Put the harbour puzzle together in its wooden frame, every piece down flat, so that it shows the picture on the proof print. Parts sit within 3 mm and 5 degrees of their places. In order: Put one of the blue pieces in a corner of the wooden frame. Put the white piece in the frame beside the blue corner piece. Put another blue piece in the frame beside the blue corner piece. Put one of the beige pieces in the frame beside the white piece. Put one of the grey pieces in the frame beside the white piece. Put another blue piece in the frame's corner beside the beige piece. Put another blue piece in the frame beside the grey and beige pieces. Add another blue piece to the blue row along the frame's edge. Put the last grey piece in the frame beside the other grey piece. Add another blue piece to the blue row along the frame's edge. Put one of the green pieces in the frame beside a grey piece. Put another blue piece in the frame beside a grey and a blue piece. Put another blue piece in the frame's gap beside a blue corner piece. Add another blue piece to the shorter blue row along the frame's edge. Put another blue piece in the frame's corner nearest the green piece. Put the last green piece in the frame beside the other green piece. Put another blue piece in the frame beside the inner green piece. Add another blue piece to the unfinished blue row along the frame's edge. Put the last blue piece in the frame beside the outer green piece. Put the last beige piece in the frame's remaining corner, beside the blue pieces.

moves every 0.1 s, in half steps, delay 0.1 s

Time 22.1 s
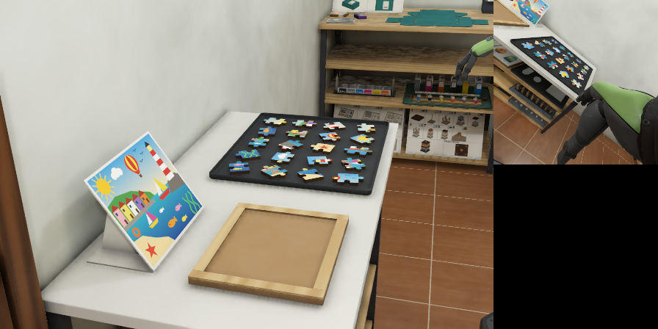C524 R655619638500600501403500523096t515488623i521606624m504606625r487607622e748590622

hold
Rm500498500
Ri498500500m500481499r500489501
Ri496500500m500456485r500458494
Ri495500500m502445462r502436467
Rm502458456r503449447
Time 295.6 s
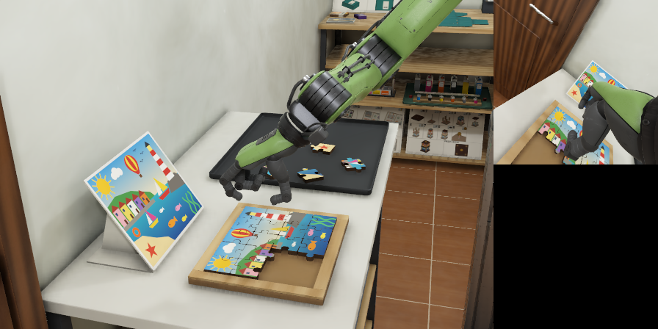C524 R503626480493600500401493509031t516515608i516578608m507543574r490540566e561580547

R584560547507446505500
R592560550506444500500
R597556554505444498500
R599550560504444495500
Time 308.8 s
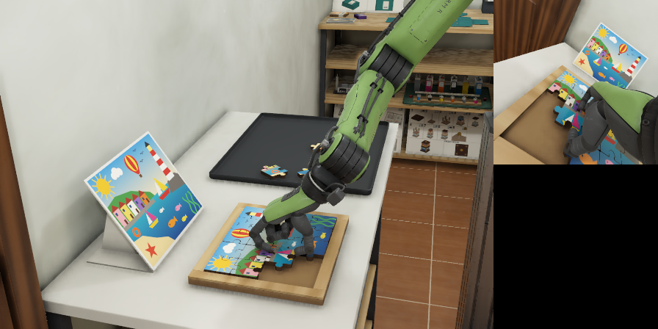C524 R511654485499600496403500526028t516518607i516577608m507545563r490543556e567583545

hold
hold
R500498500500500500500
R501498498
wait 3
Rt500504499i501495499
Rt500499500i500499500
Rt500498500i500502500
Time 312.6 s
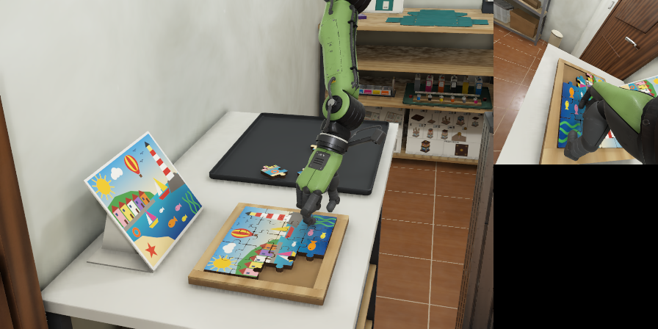C524 R532650510502600503436503423031t516515608i516578608m507544574r490540566e551548579

hold
B500500497
B500500487
B500500472
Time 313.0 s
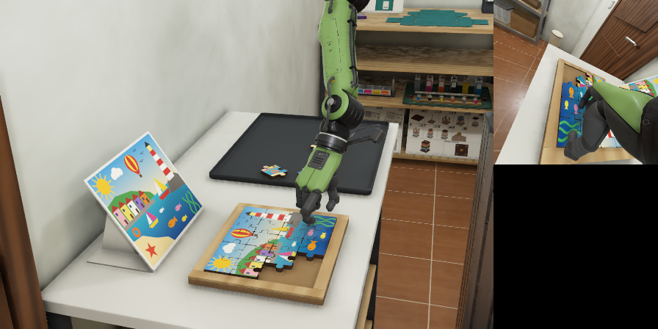C524 R531650511502600503436504424031t516515608i516578608m507544574r490540566e551548579

R499500502 B500500457
R498500504 B500500446
B500500437
B500500431
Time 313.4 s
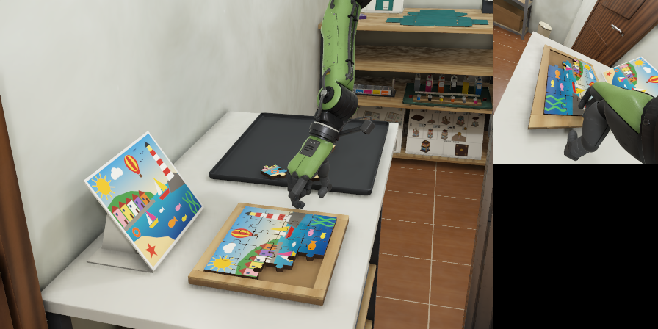C524 R527650534503600502424504435031t516515608i516578608m507544574r490540566e558547598

R502500501 B500500428
B500500429
B500500433
B500500439
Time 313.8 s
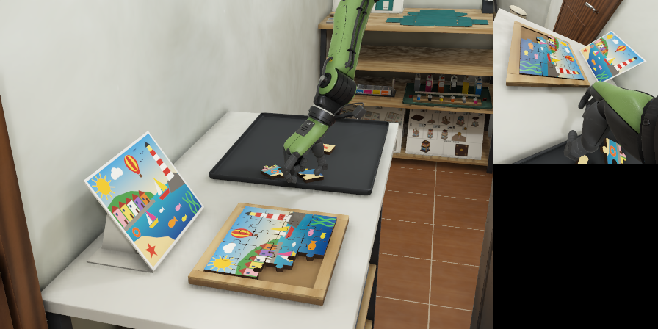C524 R529650563504600502412504453031t516515608i516578608m507544574r490540566e572547619

B500500448
B500500460
R499500497 B500500475
B500500489
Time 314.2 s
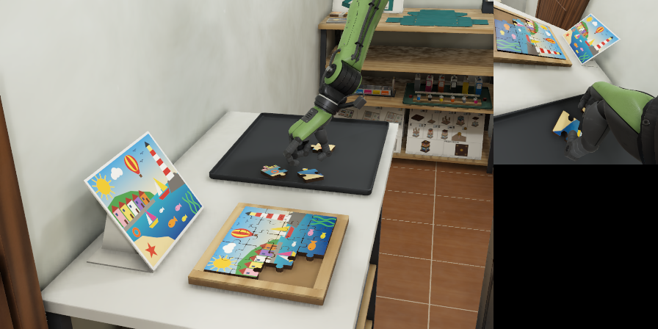C524 R532650579504600501407504464031t516515608i516578608m507544574r490540566e581547628

R500498496
hold
hold
hold
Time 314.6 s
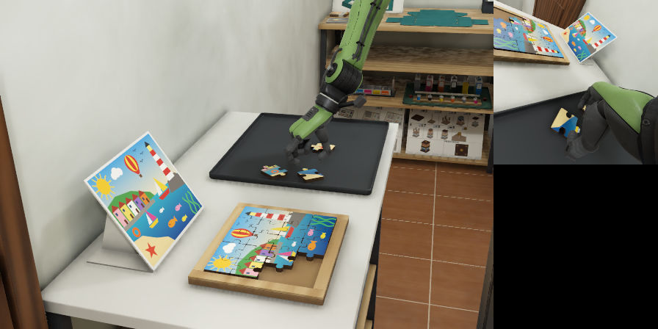C524 R532650580503600501406504465031t516515608i516578608m507544574r490540566e583548630

R501518503499500502500t499498502i499502503
R500534504498500504500
R501534503498500504500
R500526500498500504500
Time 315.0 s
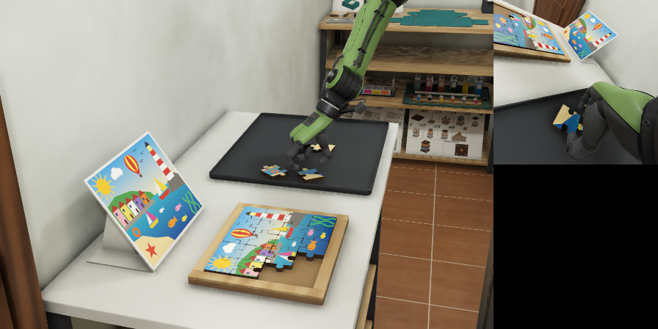C524 R532655580501600500406501465034t515513610i515580611m507544575r490540566e589555629

R498518499
R500510500
R501504498
hold
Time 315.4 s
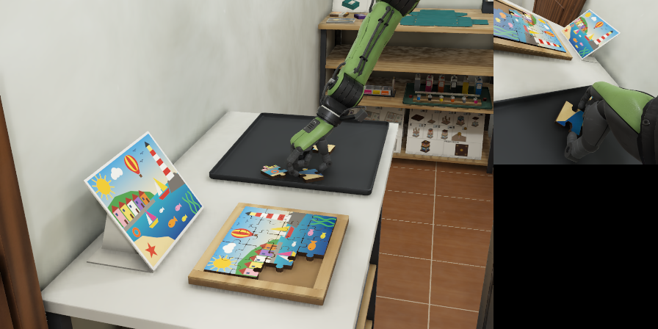C524 R532658580500600500406500465034t515513610i515581611m507544574r490540566e591559628

R500500500
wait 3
Rt501505497i501495497
R500500500
Rt501504497
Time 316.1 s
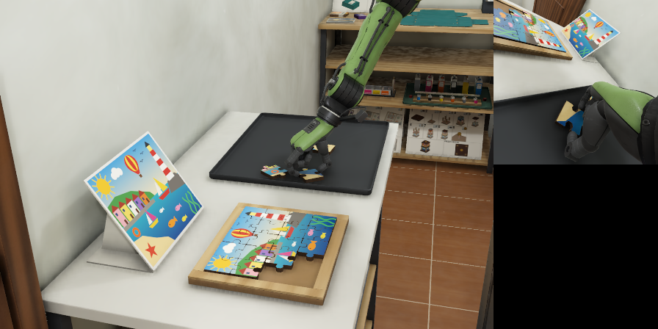C524 R532658580500600500406500465031t515515608i516578609m507544574r490540566e591559628

Rt501503499i501497499
hold
Rt500505499i500495498m500500498r500500498
Rm500500497r500500497
Rt500506498i501494498m500500497
Rt500507498i501493498m500500497r500500497
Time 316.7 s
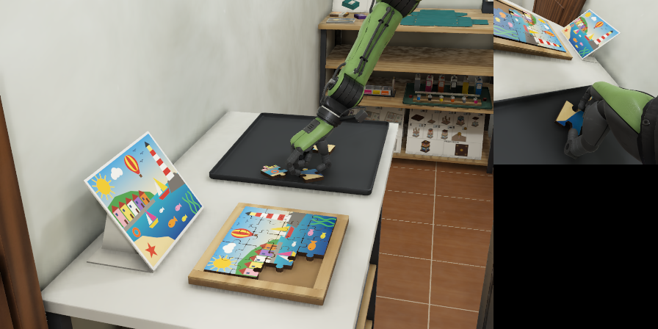C524 R532658580500600500406500465028t516518607i516576608m507544572r490540563e591559628

Ri501492498m500500497r500500497
Rt500507498i501491498m500500497
Rt500508498m500500497r500500497
hold
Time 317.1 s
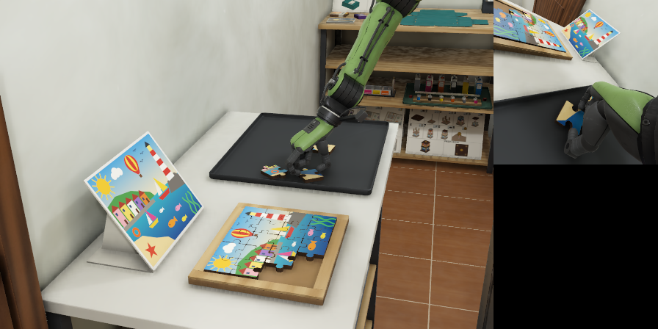C524 R532658580500600500406500465027t516518607i516576608m507544568r490540560e591559628

R499500502i501490497m500500497r500501497
hold
Rm500500497r500501498
hold
hold
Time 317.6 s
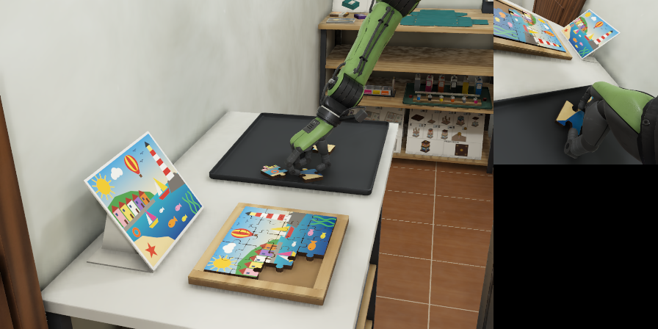C524 R532658581500600500406500465027t516518607i516576608m507544564r490542557e591558628

R499494502m500501498r500501499
R499488502
R500478500501500498500
R497470501502498496500
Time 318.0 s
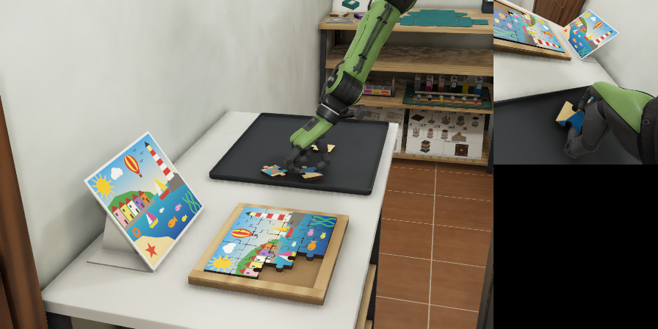C524 R532655581501600500406501465028t516518607i516576608m507545562r490543556e589555629

R482462518500492496500
R463460537501484492500
R461468570502482484500
R468478595502486475500
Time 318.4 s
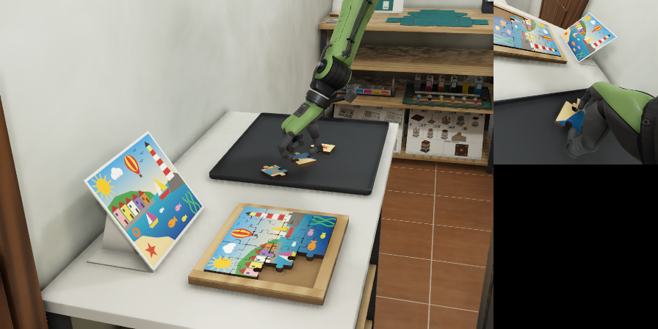C524 R526648590508600502410508456028t516518607i516576608m507545562r490543556e574537628

R487488585501494477500
R506496559500500485500
R511500532499502491500
hold
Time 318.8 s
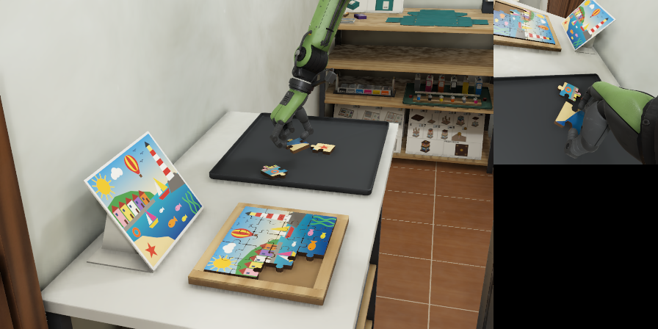C524 R525646603521598502413519454028t516518607i516576608m507545562r490543556e568531626

R500500500502500501500
hold
hold
hold
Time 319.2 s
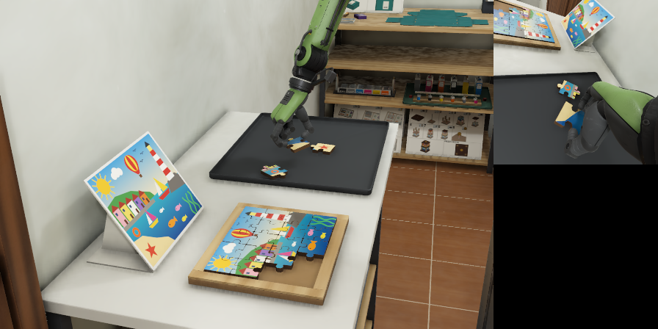C524 R525646604521598502413520454028t516518607i516576608m507545562r490543556e568530626

B500500505
B500500515
B500500527
R500498496 B500500538
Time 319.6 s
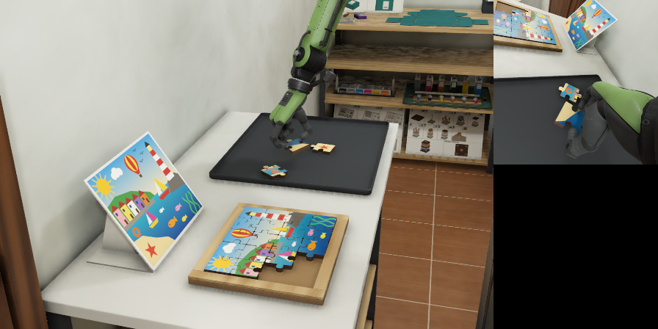C524 R523646598521598503415519451028t516518607i516576608m507545562r490543556e565531622

R500498496 B500500547
B500500555
B500500563
R501498498 B500500569
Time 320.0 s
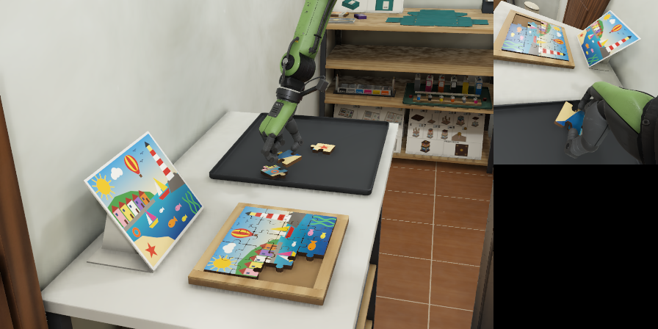C524 R516646574520598506424519437028t516518607i516576608m507545562r490543556e553530605

B500500573
B500500576
B500500578
B500500578
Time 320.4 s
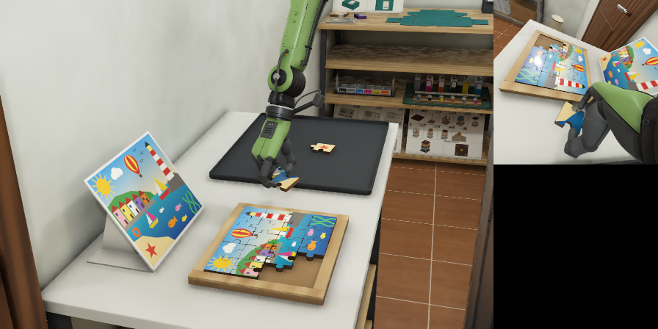C524 R513646539518598511441520422028t516518607i516576608m507545562r490543556e542530578

B500500577
B500500573
B500500567
B500500561
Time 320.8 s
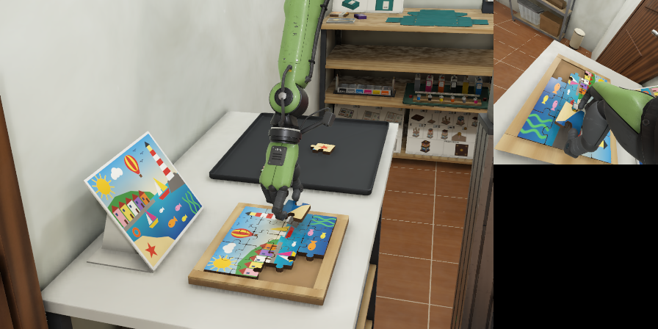C524 R518646506515598515460520411028t516518607i516576608m507545562r490543556e537530550

B500500554
B500500545
R499500502 B500500536
B500500525
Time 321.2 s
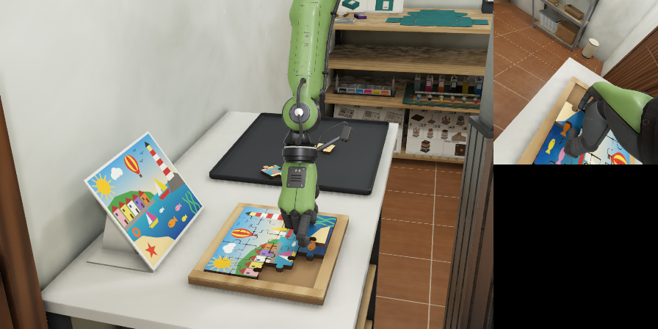C524 R525646486513598517473520406028t516518607i516576608m507545562r490543556e538530532

B500500514
R498500504
hold
hold
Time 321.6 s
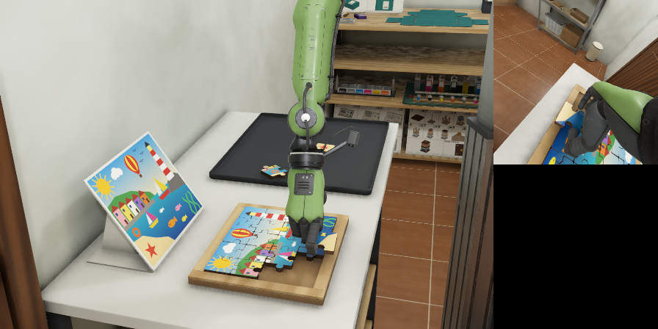C524 R526646483512598517475520405028t516518607i516576608m507545562r490543556e538530529

hold
hold
R489498491496500505500
R474496483494502509500
R471500486492504510500
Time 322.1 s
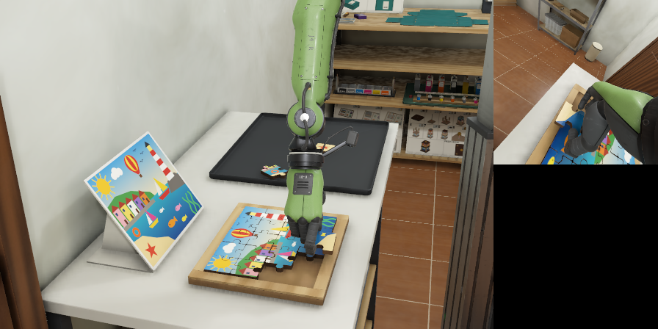C524 R524646481510598515475517405028t516518607i516576608m507545562r490543556e538531530

R474504489490506509500
R484504496t499508497i502490497
hold
hold
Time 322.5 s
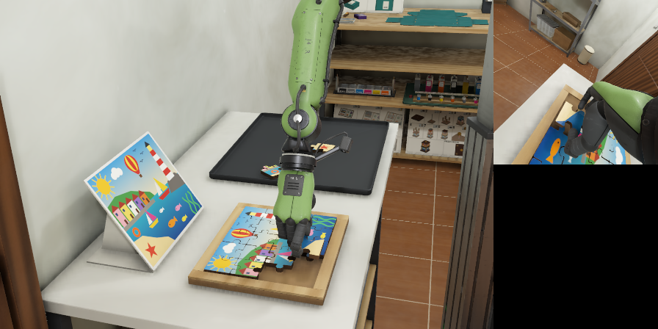C524 R519646480506599510471511405028t516518607i516576608m507545562r490543556e539534533

hold
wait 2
R502498496
hold
hold
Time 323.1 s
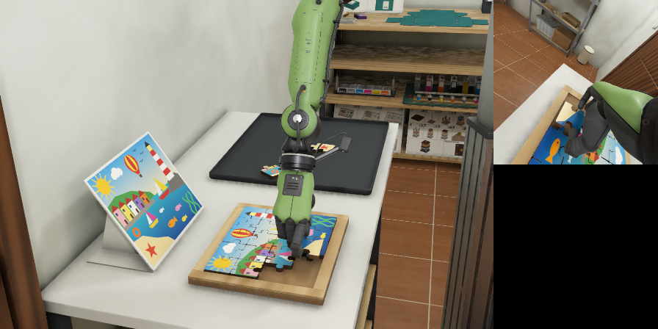C524 R520646479506599510471511405028t516518607i517577608m507545562r490543556e539534532

hold
R500514504491502501500
R500528506485504500500
R500528504487502501500
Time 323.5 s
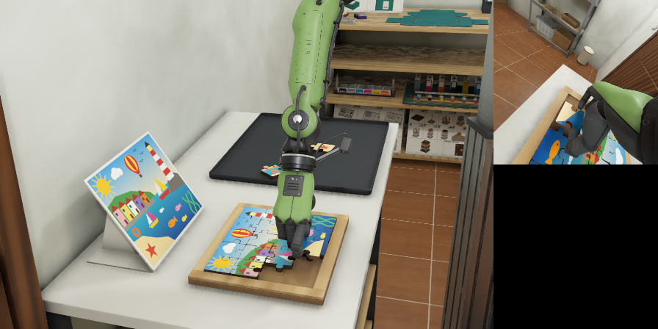C524 R520648479506600506470508405028t516518607i517577608m507545562r490543556e542540537

R502518501490500503500
R503512499
R501508498497500503500
R500506500
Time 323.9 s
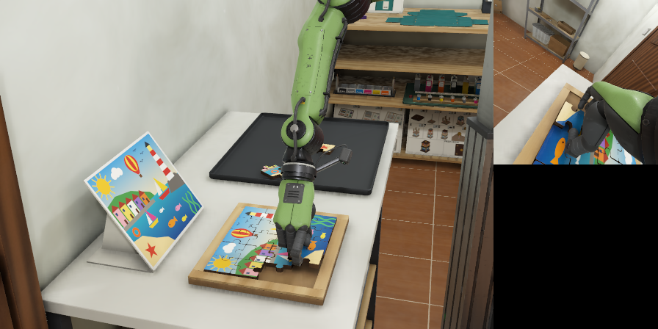C524 R520652479505600500470502405028t516518607i517577608m507545562r490543556e544546541

R499506502
R501506503497500501500
R502506501
hold
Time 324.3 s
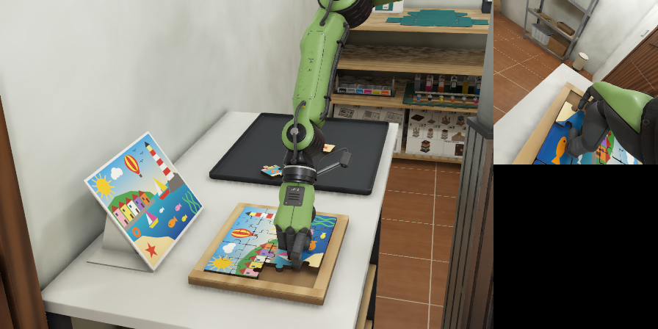C524 R520654480504600499470500405028t516519607i517577608m507545562r490543556e545547541

hold
R500500500
hold
hold
R500502500499500502500
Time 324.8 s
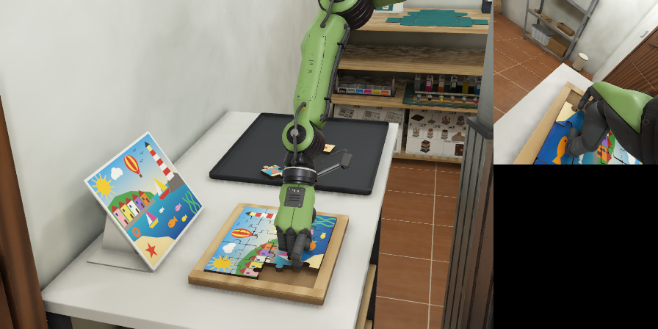C524 R520654480504600498470499405028t516519607i517577608m507545562r490543556e545548542

hold
R500502500
hold
hold
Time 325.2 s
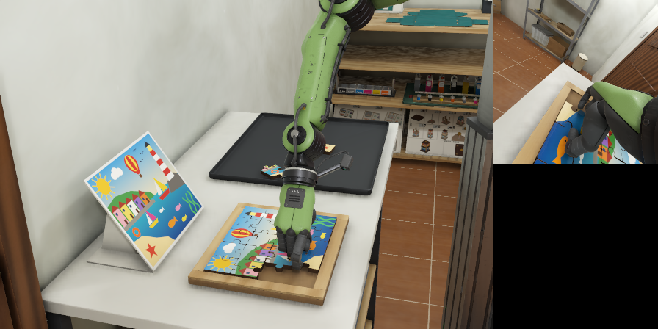C524 R519655480503600498470499405028t516519607i517577608m507545562r490543556e546549542

hold
Rt500504499i500495499
Rt501500500i500499500
Rt500498500i500502500
Rt499498501
Rt499498501m500500501
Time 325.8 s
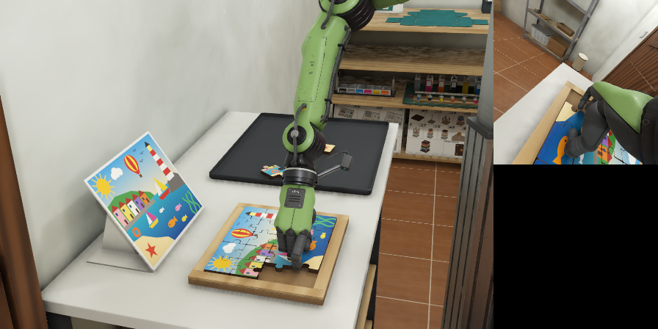C524 R519655480503600498470499405029t516517607i517577608m507545562r490543556e546549542

Rm500499504r500499503
hold
Rt500499500
hold
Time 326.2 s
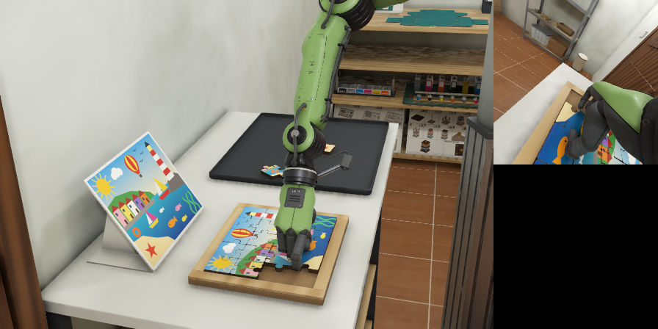C524 R519654480503600498470499405031t515516607i517579608m507544566r490542559e546549542

Rt500498500
hold
R500494500501500498500
R500484500505500498500
R493476508510500497500t500501500i499500500m500500503r500499503
R478474521512498496500m500499505r500499505
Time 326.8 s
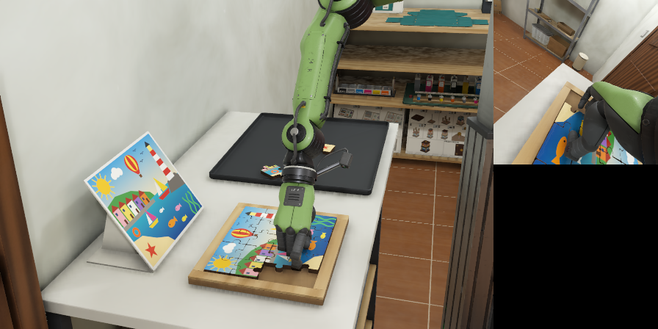C524 R519653480504600500470501405032t515515608i517579608m507544566r490542559e544546541

R471482534510498496500m500500506r500499505
R475496540508500497500m500500505r500500504
R487502531505502498500
R496502516r500500502
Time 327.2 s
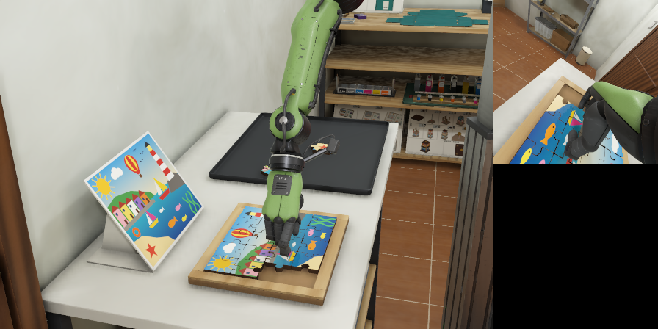C524 R514650487507599508470509405031t515516608i516579608m507544573r490541565e541539538

hold
hold
hold
B500500494
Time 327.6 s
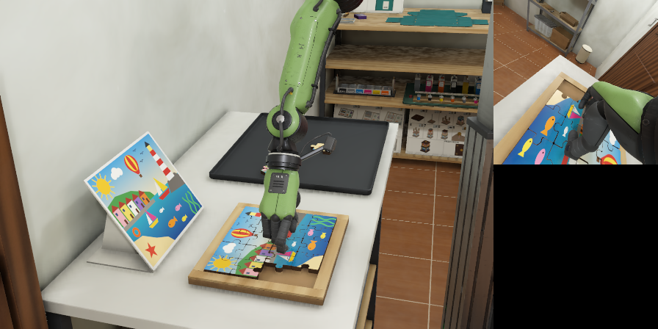C524 R514650488507599508470510405031t515516608i516579608m507544574r490540566e541539539

B500500482
B500500467
R500500504 B500500455
B500500445
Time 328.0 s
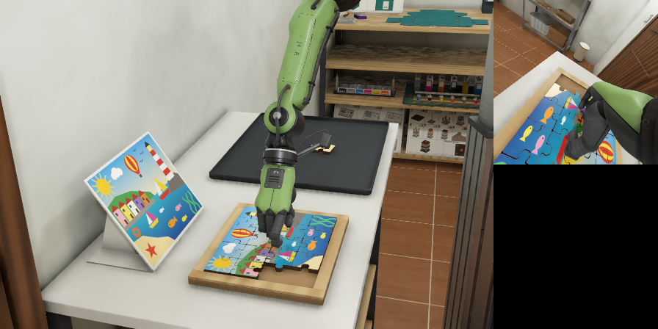C524 R510650498507599508464510407031t515516608i516579608m507544574r490540566e541539549

R498500504 B500500437
B500500431
B500500427
B500500425
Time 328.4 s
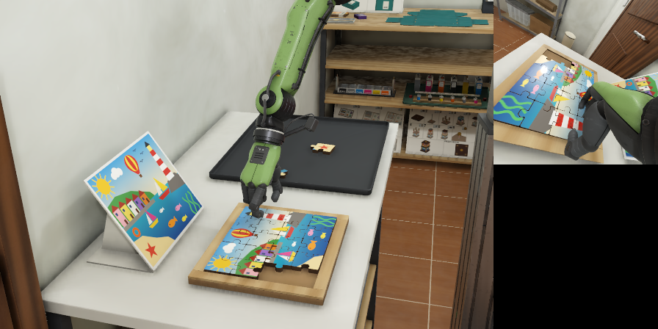C524 R505650525509599507449510415031t515516608i516579608m507544574r490540566e544539567

B500500426
B500500430
B500500436
B500500444
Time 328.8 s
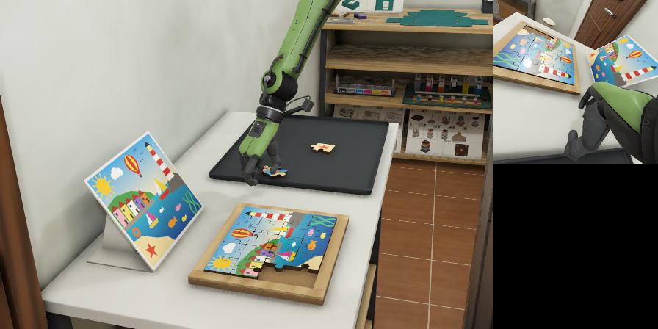C524 R505650561510599504431510429031t515516608i516579608m507544574r490540566e552539593

B500500455
B500500466
R500500496 B500500479
B500500491
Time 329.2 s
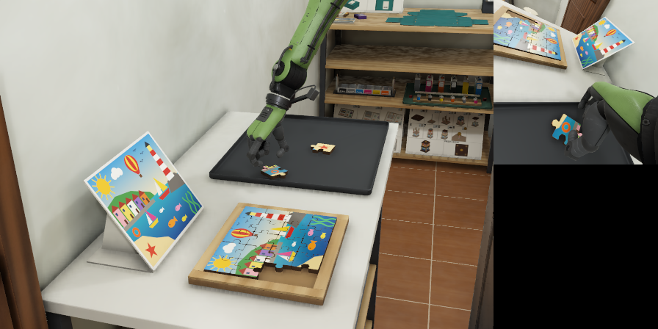C524 R509650584511599503421510439031t515516608i516579608m507544574r490540566e560539609

R500498496
hold
hold
hold
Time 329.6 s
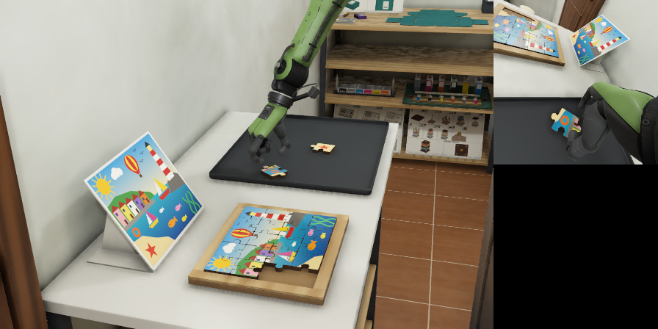C524 R509650586511599503420510441031t515516608i516579608m507544574r490540566e561539610

R504516502497500507500t500498502i500502502
R506534502497498514500
R506534502497498514500
R502526501498500510500
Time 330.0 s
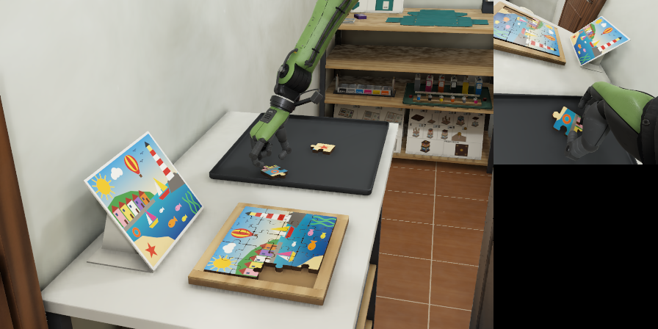C524 R510653586506600501420505440033t515514609i516580610m507544574r490540566e565545612

R501518498t500499500
R501510498498500504500
hold
R500502500
